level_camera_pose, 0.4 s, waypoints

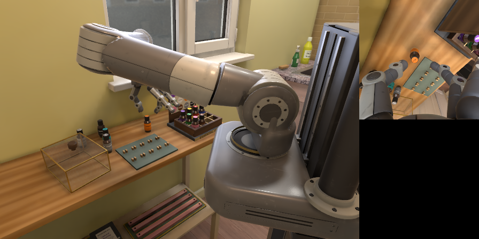R -141 424 949, 6 100 -2, 95 -6 -32, 54, tips 0 -39 176, 30 125 157, 0 38 178, -30 125 157. Base. Camera 543, 0 45 89, 100 1 0
R465606487506600498595494468054t500500500i500500500m500500500r500500500 B500500500

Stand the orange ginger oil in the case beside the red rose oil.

R462609488505600498594495468053
